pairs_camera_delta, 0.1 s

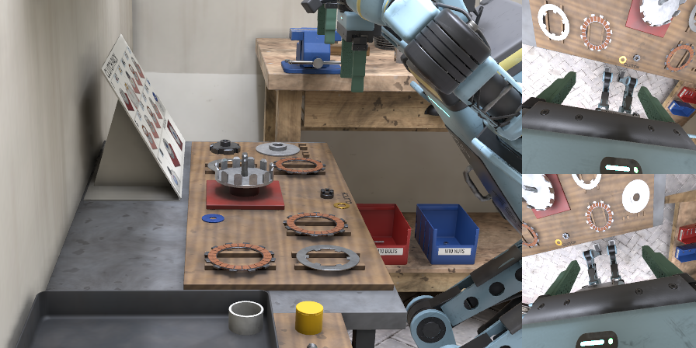R 138 -299 1848, -3 95 31, -6 -31 95, 110. L 163 -172 1556, -3 95 31, -6 -31 95, 110. Base. Camera 1374, 3 -95 -31

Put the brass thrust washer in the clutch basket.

R: position x=-7 y=+5 z=+5 grip=-40 | L: position x=-1 y=+7 z=+5 grip=-40 | base forward=+0 left=+0 turn_left=+0.0
